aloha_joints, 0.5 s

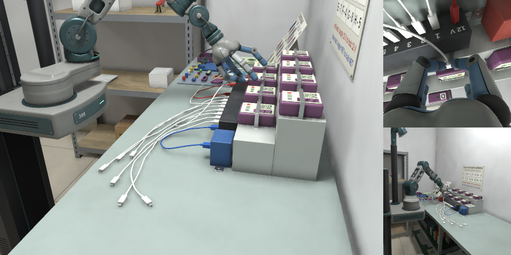R joints -82 52 30 103 17 9 -11, 603 346 922, 64 3 -77, 64 52 56, 78, tips 0 -14 155, 22 0 157, 0 83 157, -87 0 158. Torso joints 572. Base. Camera 743 -795 1276, -26 86 -44, 96 28 -1
[-1.426, 0.911, 0.529, 1.803, 0.301, 0.161, -0.193, 0.49, 0.000, -0.014, 0.155, 0.022, 0.000, 0.157, 0.000, 0.083, 0.157, -0.087, 0.000, 0.158, 0.572, 0.000, 0.000, 0.000]

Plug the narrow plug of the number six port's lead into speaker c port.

[-1.419, 0.908, 0.535, 1.793, 0.306, 0.160, -0.195, 0.39, 0.000, 0.004, 0.149, 0.009, 0.000, 0.153, 0.000, 0.083, 0.157, -0.087, 0.000, 0.158, 0.572, 0.000, 0.000, 0.000]
